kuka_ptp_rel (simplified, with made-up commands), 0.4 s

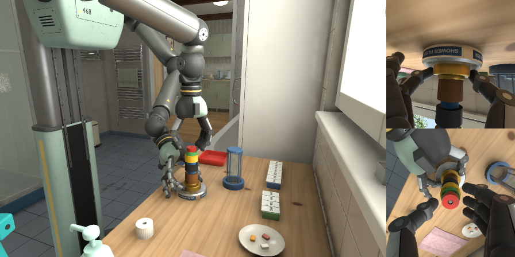R joints 77 21 -101 85 -73 -11 114, 518 -89 161, 0 0 -100, 77 64 0, 39, tips 0 -29 145, 23 27 147, 0 27 146, -23 27 147. L joints 43 12 -113 76 25 -46 -17, 511 -88 35, 70 -34 -62, 43 90 0, 52, tips 0 37 144, 23 -78 144, 0 -33 146, -23 -78 145. Torso joints 902. Base. Camera 773 -702 385, -36 90 -25, 93 38 0

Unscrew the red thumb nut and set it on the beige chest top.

R: PTP_REL {A1 -0.37, A2 0.15, A3 0.68, A4 0.08, A5 -0.41, A6 -0.27, A7 33.55}
L: PTP_REL {A1 0.04, A2 0.04, A3 0.01, A4 0.11, A5 -0.01, A6 -0.06, A7 -0.02}
L: GRIP(37.4)
